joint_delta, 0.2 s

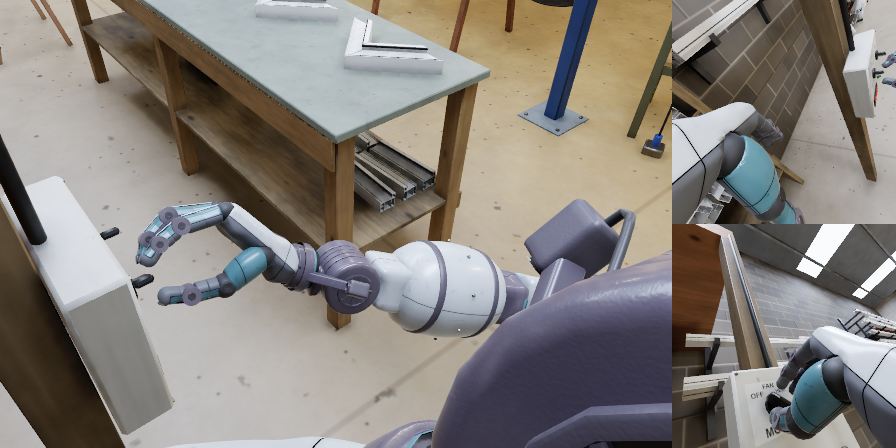R joints 72 34 -29 82 66 4 28, 984 -228 1300, 71 71 0, 45 -45 77, 28, tips 22 33 153, 30 80 155, 6 83 154. L joints 136 35 -74 85 78 -97 48, 778 131 1467, 0 0 -100, -100 0 0, 119, tips 21 14 152, 30 -130 154, 6 -130 154. Torso joints 482. Camera 725 204 1785, 10 -74 -66, -99 -13 0

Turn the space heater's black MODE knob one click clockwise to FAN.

R509489495487496500498492t500504500i500494500m500495500
